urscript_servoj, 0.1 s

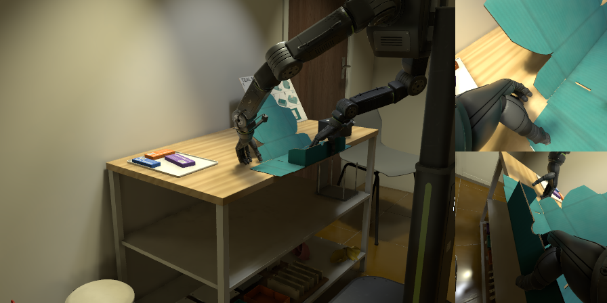R joints 7 25 -59 94 8 -45 21, 339 -30 816, -4 -5 -100, 75 66 -6, 60, tips 13 8 104, 17 82 104, 3 79 104, -10 71 102, -23 72 92. L joints 54 36 -102 54 112 -29 -12, 494 231 827, -40 -18 -90, -88 35 32, 71, tips 12 3 105, 18 -81 105, 3 -78 105, -11 -73 102, -24 -82 89. Torso joints 917. Base. Camera -520 1587 1339, 62 -73 -27, -77 -64 -1
servoj([0.1272, 0.4448, -1.0380, 1.6434, 0.1340, -0.7771, 0.3650]) # right
rq_move(66) # right
set_thumb([0.013, 0.008, 0.104]) # right
set_index([0.017, 0.082, 0.104]) # right
set_middle([0.003, 0.079, 0.104]) # right
set_ring([-0.010, 0.071, 0.102]) # right
set_little([-0.023, 0.072, 0.092]) # right
servoj([0.9456, 0.6226, -1.7888, 0.9400, 1.9572, -0.5117, -0.2082]) # left
rq_move(32) # left
set_thumb([0.012, 0.003, 0.105]) # left
set_index([0.018, -0.081, 0.105]) # left
set_middle([0.003, -0.078, 0.105]) # left
set_ring([-0.011, -0.073, 0.102]) # left
set_little([-0.024, -0.082, 0.089]) # left
set_torso([0.917])
set_base([0.000, 0.000, 0.0000])

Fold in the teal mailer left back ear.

servoj([0.1408, 0.4379, -1.0494, 1.6181, 0.1614, -0.7968, 0.3520]) # right
rq_move(115) # right
set_thumb([0.013, 0.009, 0.104]) # right
set_index([0.018, 0.075, 0.106]) # right
set_middle([0.004, 0.076, 0.105]) # right
set_ring([-0.011, 0.071, 0.102]) # right
set_little([-0.023, 0.073, 0.092]) # right
servoj([0.9766, 0.5733, -1.8793, 0.9771, 1.9267, -0.4602, -0.0920]) # left
rq_move(24) # left
set_index([0.018, -0.082, 0.105]) # left
set_middle([0.003, -0.084, 0.105]) # left
set_ring([-0.012, -0.087, 0.102]) # left
set_little([-0.023, -0.083, 0.088]) # left
set_torso([0.916])
set_base([0.000, 0.000, -0.0006])
